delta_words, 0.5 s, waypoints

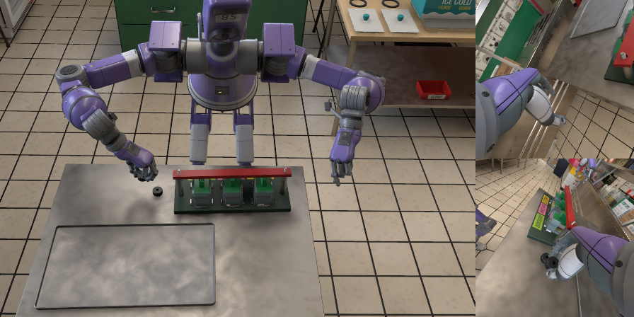R -261 1118 1059, 0 100 0, 98 0 -20, 24, tips 15 24 125, 24 62 126, 6 64 125, -10 40 59. L 326 1026 988, 22 97 -12, 47 1 88, 35, tips 15 -12 125, 15 -81 125, 6 -43 74, -10 -40 66. Base. Camera 2019, 2 70 71, 100 -3 0

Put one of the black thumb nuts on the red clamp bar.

R right 92 up 77 near 19 ccw 11 close 15t502512498i499494498m500496499r500502497 L right 0 open 1t500500500m500500500r500500500 B500500500
